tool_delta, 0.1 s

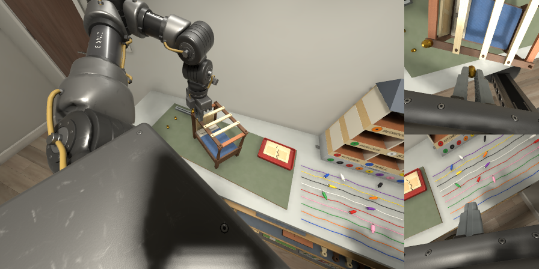R 538 438 -1, 37 82 44, 76 1 -65, 0. L -13 444 427, 0 100 1, 53 1 -85, 13. Base. Head 46 53. Camera 1533, 0 80 60, 100 0 0

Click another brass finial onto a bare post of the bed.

R500500500500500500501 L510562490499499500487 B500500500
